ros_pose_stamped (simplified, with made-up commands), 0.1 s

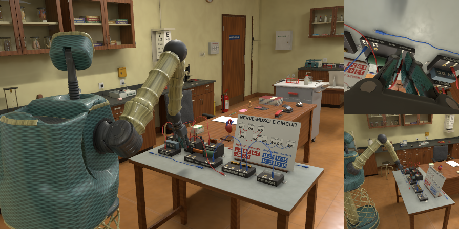R 798 -173 151, 40 -12 -91, 29 96 0, 10. Base. Camera -907 -935 817, 87 43 -24, 44 -90 -4
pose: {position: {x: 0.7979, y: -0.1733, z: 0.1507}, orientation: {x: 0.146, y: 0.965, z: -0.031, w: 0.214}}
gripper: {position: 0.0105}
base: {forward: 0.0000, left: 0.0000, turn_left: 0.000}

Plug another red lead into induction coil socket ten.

pose: {position: {x: 0.8359, y: -0.1805, z: 0.1303}, orientation: {x: 0.185, y: 0.943, z: -0.051, w: 0.270}}
gripper: {position: 0.0000}
